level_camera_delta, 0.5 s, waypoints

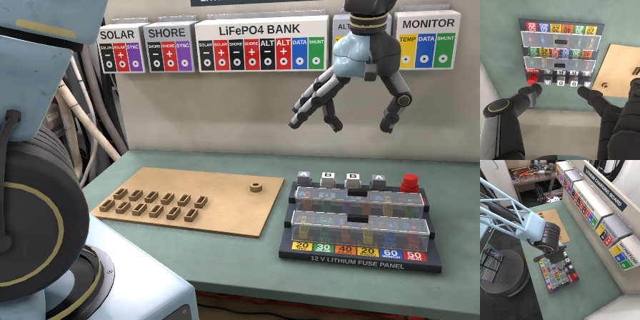R 216 273 755, 4 99 17, -97 0 23, 68, tips 0 -47 176, 30 124 157, 0 44 178, -30 124 157. Camera 527, -3 41 91, 100 6 0

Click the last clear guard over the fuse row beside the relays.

R499500492500500500499t500500500m500500500r500499500
